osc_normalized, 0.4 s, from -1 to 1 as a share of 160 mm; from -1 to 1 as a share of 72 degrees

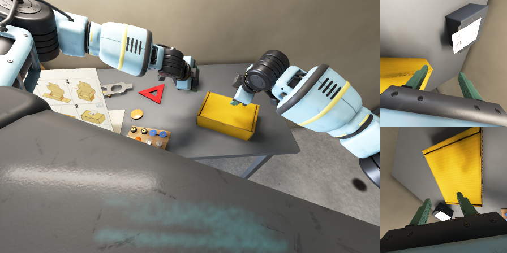R 572 10 168, 46 22 -86, -89 12 -44, 63. L 617 192 145, 65 -16 -74, 76 18 62, 74. Base. Head 21 56. Camera 113 25 584, 52 20 -83, 35 -94 0

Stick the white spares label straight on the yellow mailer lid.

[0.008, -0.004, -0.002, 0.009, -0.004, -0.001, 0.05, 0.134, 0.088, -0.059, 0.060, -0.274, 0.114, -0.16, 0.000, 0.000, 0.000, 0.000, 0.000]
